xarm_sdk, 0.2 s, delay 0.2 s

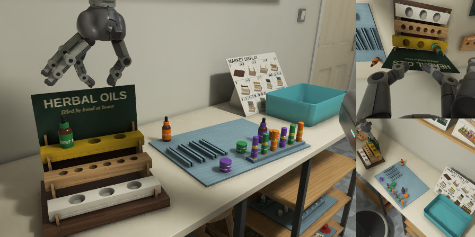R 731 3 318, 17 -7 -98, 64 76 6, 31, tips 0 -28 176, 30 124 157, 0 26 178, -30 124 157. Base. Camera 297 629 475, 32 -89 -34, -94 -34 0
arm.set_servo_cartesian([731.3, 2.8, 317.8, 176.6, 10.3, 139.3])
arm.set_gripper_position(170)
arm.move_thumb(0.0, -28.1, 175.8)
arm.move_index(30.3, 124.2, 157.1)
arm.move_middle(0.0, 25.7, 177.7)
arm.move_ring(-30.3, 124.1, 157.0)
base.move(0.0, 0.0, 0.0)

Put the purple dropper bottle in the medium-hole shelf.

arm.set_servo_cartesian([665.7, -69.9, 315.1, 177.0, 9.9, 139.2])
arm.set_gripper_position(172)
arm.move_thumb(0.0, -28.5, 175.7)
arm.move_index(30.3, 124.7, 156.7)
arm.move_middle(0.0, 25.0, 178.0)
arm.move_ring(-30.3, 123.6, 157.4)
